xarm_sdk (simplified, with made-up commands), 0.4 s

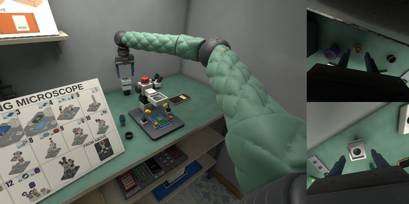R 960 -409 958, -1 0 -100, -25 -97 0, 77. L 980 182 890, 0 0 -100, 9 -100 0, 43. Base. Camera 141 -53 1295, 70 -49 -52, -57 -82 1
right.set_servo_cartesian([959.8, -409.1, 958.2, 179.9, 0.3, -14.2])
right.set_gripper_position(598)
left.set_servo_cartesian([980.4, 182.1, 890.2, 179.9, -0.2, 5.3])
left.set_gripper_position(333)
base.move(0.0, 0.0, 0.0)

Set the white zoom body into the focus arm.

right.set_servo_cartesian([960.3, -409.4, 954.7, 179.9, 0.0, -14.4])
left.set_servo_cartesian([980.2, 182.0, 890.6, 179.9, -0.2, 5.3])
base.move(0.1, 0.0, 0.0)
